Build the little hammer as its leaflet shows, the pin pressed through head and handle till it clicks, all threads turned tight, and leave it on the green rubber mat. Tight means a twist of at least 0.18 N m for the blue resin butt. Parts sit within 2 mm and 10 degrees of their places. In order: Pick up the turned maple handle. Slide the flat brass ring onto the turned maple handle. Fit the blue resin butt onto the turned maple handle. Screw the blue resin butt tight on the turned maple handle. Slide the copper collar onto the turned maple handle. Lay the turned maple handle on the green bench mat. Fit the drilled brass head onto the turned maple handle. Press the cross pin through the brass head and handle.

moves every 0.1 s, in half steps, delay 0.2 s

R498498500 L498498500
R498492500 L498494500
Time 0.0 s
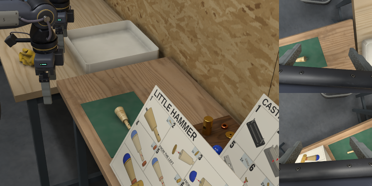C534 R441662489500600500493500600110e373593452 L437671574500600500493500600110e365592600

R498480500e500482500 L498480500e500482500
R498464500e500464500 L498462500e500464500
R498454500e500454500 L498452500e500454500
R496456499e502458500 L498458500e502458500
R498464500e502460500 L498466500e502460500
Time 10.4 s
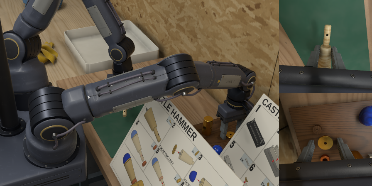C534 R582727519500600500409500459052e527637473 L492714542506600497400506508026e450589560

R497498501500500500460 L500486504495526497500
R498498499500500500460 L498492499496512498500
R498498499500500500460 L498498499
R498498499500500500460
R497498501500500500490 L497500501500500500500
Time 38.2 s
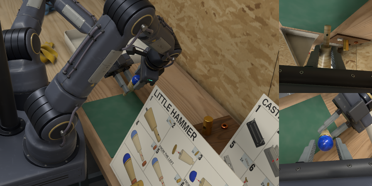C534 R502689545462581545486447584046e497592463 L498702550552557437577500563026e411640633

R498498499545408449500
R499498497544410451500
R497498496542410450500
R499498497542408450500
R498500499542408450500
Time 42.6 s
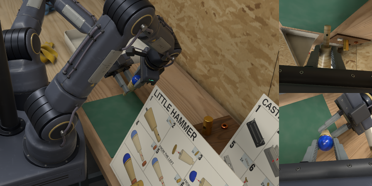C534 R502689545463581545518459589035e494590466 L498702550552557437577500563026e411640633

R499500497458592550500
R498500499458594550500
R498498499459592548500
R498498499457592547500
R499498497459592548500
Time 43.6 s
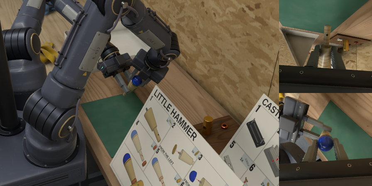C534 R502689545463581545571556458035e483586479 L498702550552558437577500563026e412640633

R498498499474556529500
hold
hold
hold
hold
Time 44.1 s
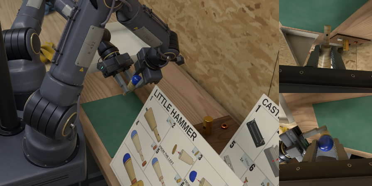C534 R502689545463582545524555420046e480586483 L498702550552557437577500563026e411640633

R499500497504494497500
R499500497520460479500
R499498497536424458500
R499498497545406449500
R497498496546402447500
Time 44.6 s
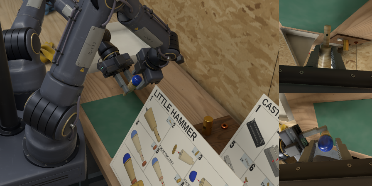C534 R502689545463581545545558432046e482586480 L498702550552557437577500563026e411640633

R499498497547402445500
R499498497547400445500
R499500497546402447500
R498498499546402447500
R498498499547402445500
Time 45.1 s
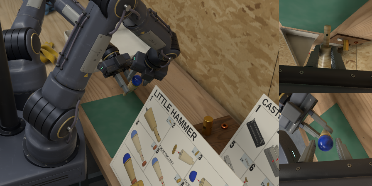C534 R502689545463581545593531521046e488588473 L498702550552557437577500563026e411640633

R499498497547402445500
R497498496547400445500
R499498497546402447500
R498500499546402447500
R498500499546402447500
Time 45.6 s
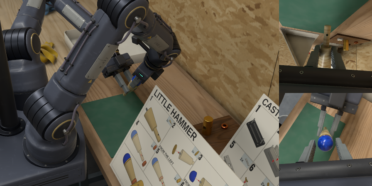C534 R502689545463581545538469587046e494590466 L498702550552557437577500563026e411640633

R499498497546402447500
R499498497546402447500
R499500497547402445500
R498500499547402445500
R498498499547400445500
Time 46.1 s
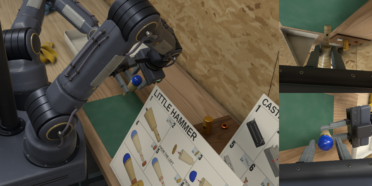C534 R502689545462581545442442556046e500595459 L498702550552557437577500563026e411640633

R499498497547402445500
R499498497547400445500e531532471
R496500498547400445500
R498500499544404446500
R498498499547402445500
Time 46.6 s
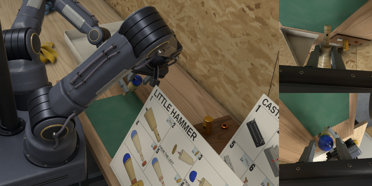C534 R502689545462581545410479462046e508602452 L498702550552557437577500563026e411640633

R498498499546402447500
R499500497546404447500
R499500497547402445500
R499498497542410450493
R498498499526444468500
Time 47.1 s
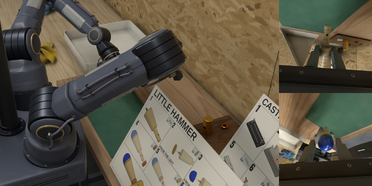C534 R502689545463581545480540411046e515613446 L498702550552557437577500563026e411640633

R498498499510478489500
hold
R498498499500500500493
hold
R498500499500502500493
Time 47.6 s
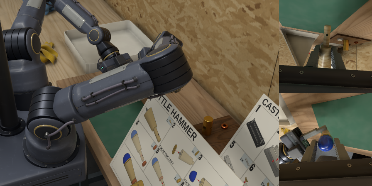C534 R502689545462581545519554418035e517616445 L498702550552557437577500563026e411640633

hold
hold
hold
R496500498482540522500
R496500498463580544500
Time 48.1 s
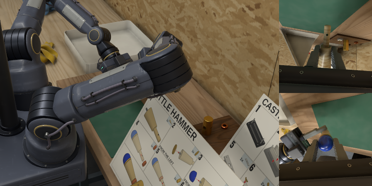C534 R502689545463581545519554418035e517616445 L498702550552558437577500563026e411640633

R496498498454598553500
R498498499454596553500
R498500499454596553500
R498500499454598553500
R498500499453600555500
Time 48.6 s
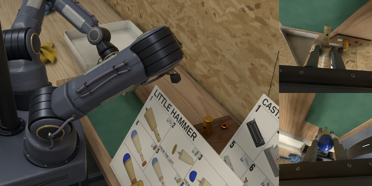C534 R502689545463581545434510426035e510606450 L498702550552557437577500563026e411640633

R498498499454598553500
R498498499453600555500
R496500498453600555500
R496500498455598555500
R498500499455598555500
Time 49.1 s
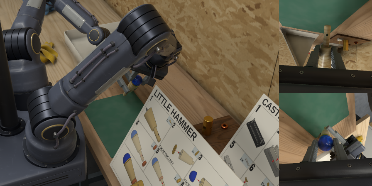C534 R502689545463581545413453513035e503597457 L498702550552557437577501564026e411640633

R498498499453598555500
R498498499453598555500
R498500499456598554500
R498500499456598554500
R498500499454598553500
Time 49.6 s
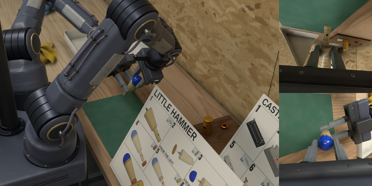C534 R502689545463581545490448585035e496592464 L498702550552558437577500563026e411640633

R498498499454598553500
R498498499456598554500
R498500499457598552500
R498500499454600553500
R498500499454600553500
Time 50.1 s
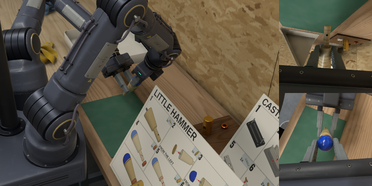C534 R502689545462581545578501563035e491589470 L498702550552557437577500563026e411640633

R498500499453602555500
R498500499454598553500
R498500499454600553500
R498500499454598553500
R499500497454600553500
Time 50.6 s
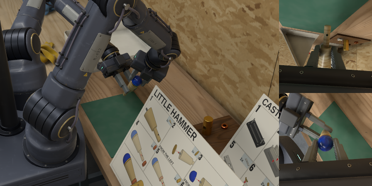C534 R502689545463581545579553470035e485587478 L498702550552557437577500563026e411640633

R499500497456592549511
R496500498473558531500
hold
R498498499499504502500
R499498497
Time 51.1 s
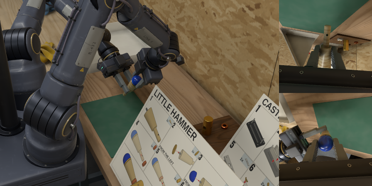C534 R502689545463581545524555420038e480586483 L498702550552557436577500563026e411640634

hold
R499500497503492495500
R499500497518460478500
R499498497534428461500
R499498497541412452500
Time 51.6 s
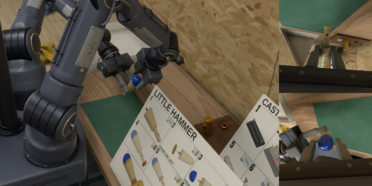C534 R502689545463581545537557426046e481586482 L498702550552557437577500563026e411640633

R499498497543406448500
R499498497542408450500
R498498499544408451500
R498500499545406449500
R499500497545406449500
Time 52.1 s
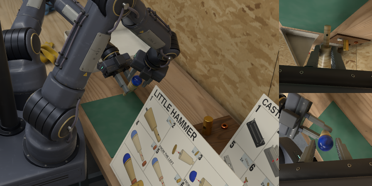C534 R502689545463581545592539504046e487587475 L498702550552557437577500563026e411640633

R499498497545406449500
R499498497543406448500
R499498497543406448500
R499498497542408450500
R499498497545406449500
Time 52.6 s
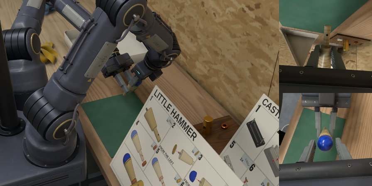C534 R502689545463581545557482580046e492590468 L498702550552557437577500563026e411640633

R498498499544408451500
R496500498542408450500
R498500499542408450500
R499498497543406448500
R499498497542408450500
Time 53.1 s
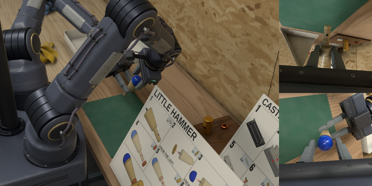C534 R502689545463581545464443574046e498593462 L498702550552557437577500563026e411640633

R496500498544408451500
R498500499545406449500
R499498497542408450500
R499498497543406448500
R498498499542408450500
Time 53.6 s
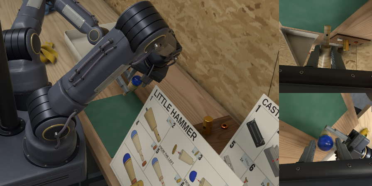C534 R502689545463581545408461493046e504599456 L498702550552557437577500563026e411640633

R499500497545406449500
R498500499545406449500
R498498499545406449500
R498498499543408448500
R499500497542410450500
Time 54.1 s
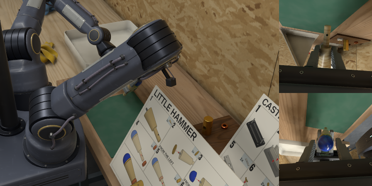C534 R502689545462581545445519419046e511607449 L498702550552557437577500563026e411640633

R497500496542408450500
R498498499545406449500
R498498499544408451500
R498498499540414453493
R499500497526446468500
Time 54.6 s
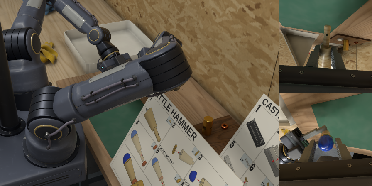C534 R502689545463581545536557426046e518618444 L498702550552557437577500563026e411640633

R498500499510480489500
hold
R498498499
R498498499500500500493
hold
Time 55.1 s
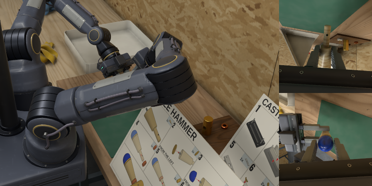C534 R502689545463581545560558445039e520622443 L498702550552557437577500563026e411640633

R498498499500500500493
hold
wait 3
R496500498482540522500
R496500498462582543500
R496498498454600553500
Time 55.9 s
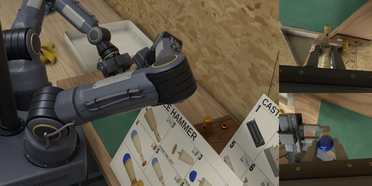C534 R502689545463581545558558443034e520622443 L498702550552557437577500563026e411640633

R498498499454598553500
R498498499454596553500
R498498499454596553500
R498498499453600555500
R498498499453600555500
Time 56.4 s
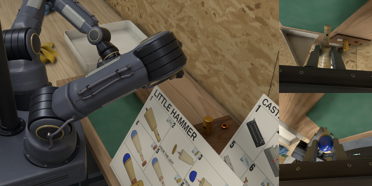C534 R502689545463581544454525415034e512608449 L498702550552557436577500563026e411640633

R498500499453600555500
R498500499456596554500
R498498499454598553500
R496498498454598553500
R496498498454596553500
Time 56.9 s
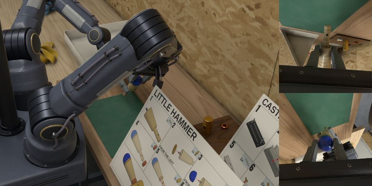C534 R502689545463581545408463489034e505599456 L498702550552557437577501564026e411640633

R498500499456598554500
R498500499456598554500
R498498499456598554500
R498498499456598554500
R498498499453600555500
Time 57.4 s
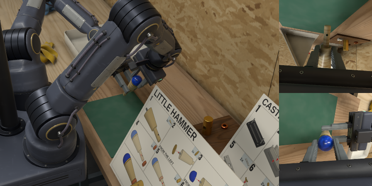C534 R502689545463581545465443574034e498593462 L498702550552558437577500563026e411640633

R498500499453600555500
R498500499456598554500
R498500499456600554500
R498498499454600553500
R498498499455598551500
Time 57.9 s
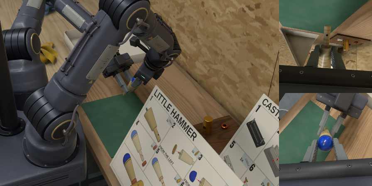C534 R502689545462581545562486577034e492589469 L498702550552558437578500563026e411640633

R498500499455598551500
R499500497454600553500
R501500498455598551500
R499500497454598553500
R499500497458594550500
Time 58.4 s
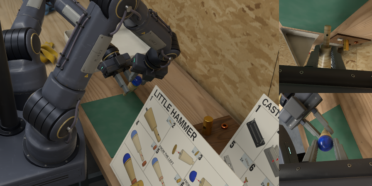C534 R502689545463581545590544495034e486587476 L498702550552557437578500563026e411640633

R498498499473560531500
R498498499489524512500
hold
hold
R499500497
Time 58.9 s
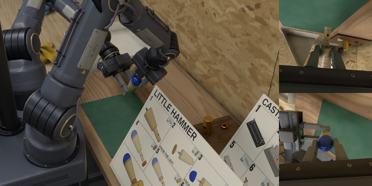C534 R502689545463581545564557449034e483586480 L498702550551557436578501563026e411641634

hold
hold
R499500497
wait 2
R499500497496508503500
R499500497495512506500
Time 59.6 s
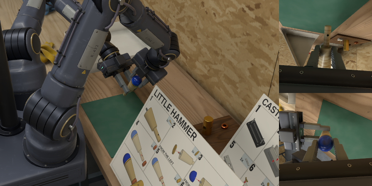C534 R502689545463581545564558449034e483587480 L498702550552558436577500563026e412640633

R499500497495510504500
hold
hold
R499500497495508504500
R499500497494512508500
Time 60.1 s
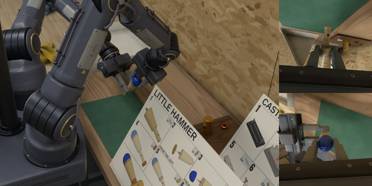C534 R502689545463581545560558444034e483586480 L498702550552557436578500563026e411640633

R498500499495510504500
hold
hold
hold
R499500497497508505500
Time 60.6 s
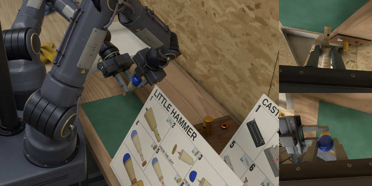C534 R502689545463581545555558440034e482586481 L498702550551557436578500563026e411641634

R499500497494512508500
R498500499495510506500
hold
hold
R496500498500502500500
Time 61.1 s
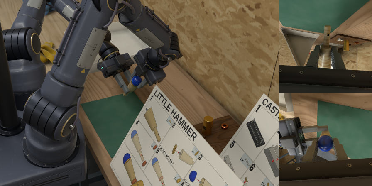C534 R502689545463581545549558435034e482586481 L498702550551557436578501563026e411641634

hold
hold
R498500499499504502500
R498500499498506504500
hold
hold
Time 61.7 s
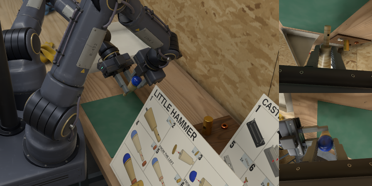C534 R502689545463581545548558435034e482586481 L498702550551557436578501563026e411641634

R497500496499504502500
R497500496496506503500
R498500499496506503500
R498500499
hold
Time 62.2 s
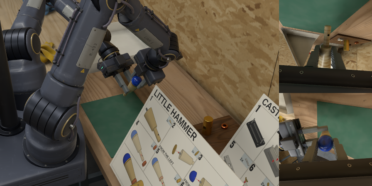C534 R502689545463582545545558432034e481586481 L498702549551557436578501563026e411641634

hold
R499500497500500500490 L501498498501498498521
hold
hold
R496500498499502502500
L496500498500500500500
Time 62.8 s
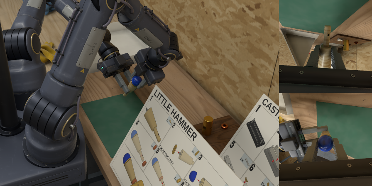C534 R502689545463582545545558431034e482586482 L498702550552557437577500563031e412640633

hold
hold
L499498497
hold
hold
hold
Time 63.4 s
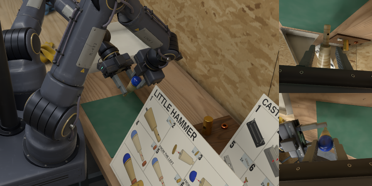C534 R502689545463582545544558431034e482586482 L498702550552557437577500563047e411640633

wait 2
R499498497511478488500 L503492495
R499498497521458477500 L506484489
R499498497524448472500 L510474485
R499498497522452475500 L512470481
R499496497516470483500 L511472483
L509480487
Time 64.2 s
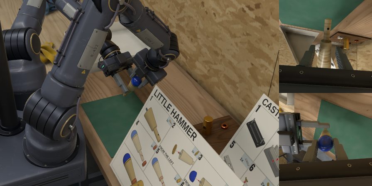C534 R502690545463582544570556455034e484587479 L499698548552557437577500563047e414636632

R498498499501498498500 L504488493
hold
hold
L499500497500500500460
L499500497500500500460
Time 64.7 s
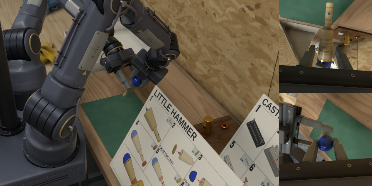C534 R502689545463582545576554464034e484587478 L501695546552557437577500563047e416633631

L498500499500500500460
L498500499500500500460
hold
hold
hold
hold
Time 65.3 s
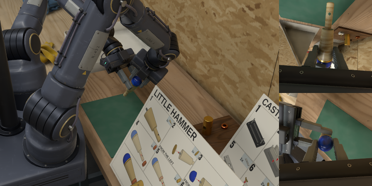C534 R502689545463582545576554464034e484587479 L501695546552557436577500563033e416634631

hold
hold
R497498496498506504500
R496500498495510506500
R498500499495510506500
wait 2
R497498496498504504500 L499496497
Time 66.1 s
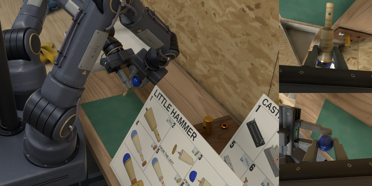C534 R502690545463582545573555459034e484587479 L501695546551557436578501563033e416635631

R497498496497508505500
hold
R498500499
hold
hold
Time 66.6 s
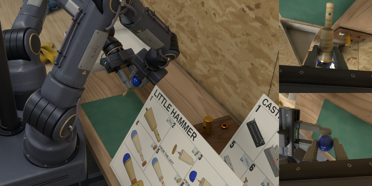C534 R502689545463581545571556457034e484587479 L501695546551557436578501563033e416634631

L501498498501498498511
hold
hold
hold
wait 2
R499498497501498498500 L496502500
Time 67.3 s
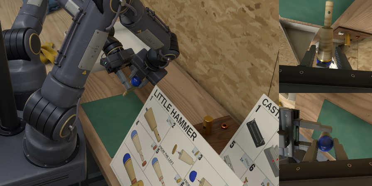C534 R501690545463581545570556456034e484587479 L501695546552557436577500563044e416633631

R500496496505492496500 L494508503
R499496497505490494500 L489518508
L486528513
L485528515
R499498497 L487522511
